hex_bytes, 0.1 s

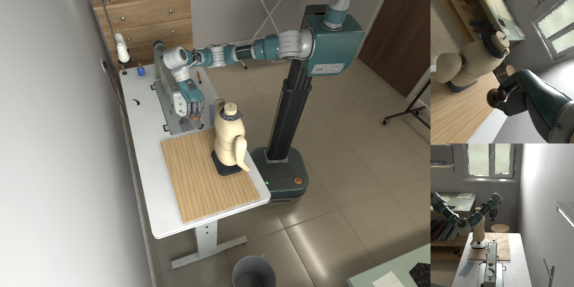R -81 774 797, -10 99 -12, 70 -2 -72, 17, tips 15 30 125, 23 64 127, 4 61 126, -13 55 122, -28 56 109. Base. Camera 1102, 1 78 63, 100 -1 0

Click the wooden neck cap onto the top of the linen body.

8118566E880581083CF8A800800800800800800800800800800800800800800800800800800
